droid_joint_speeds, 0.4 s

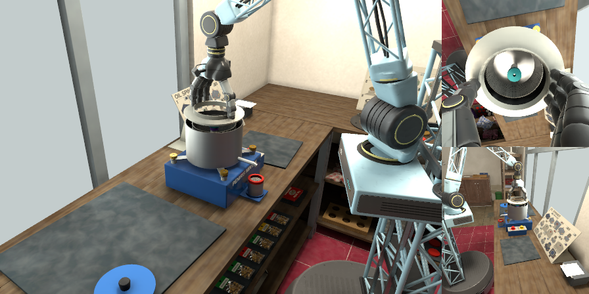R joints -27 18 -44 112 15 54 11, 619 -102 320, 3 -1 -100, 82 -57 3, 141, tips 0 -84 176, 30 76 178, 0 81 178, -30 75 179. Torso joints 478. Base. Camera 376 1023 755, 17 -87 -46, -98 -20 1

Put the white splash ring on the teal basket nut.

[0.08, 0.07, 0.05, 0.00, 0.07, -0.01, -0.09, 0.17, 0.000, 0.000, 0.000, 0.000, 0.000, 0.000, 0.000, 0.000, 0.000, 0.000, 0.000, 0.000, 0.000, 0.000, 0.000, 0.000]
